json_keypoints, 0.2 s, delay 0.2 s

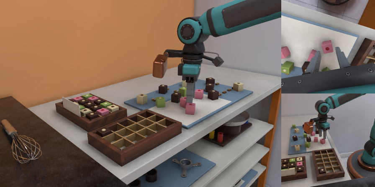R 540 221 72, 0 0 -100, -71 71 0, 41. Camera -91 720 371, 85 -41 -34, -45 -89 -3
{"arm": {"points": [540.0, 220.3, 192.1, 561.9, 199.5, 72.1, 518.9, 242.4, 72.2]}}

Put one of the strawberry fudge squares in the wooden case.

{"arm": {"points": [539.9, 218.4, 183.3, 562.0, 197.0, 63.4, 519.0, 240.0, 63.3]}}
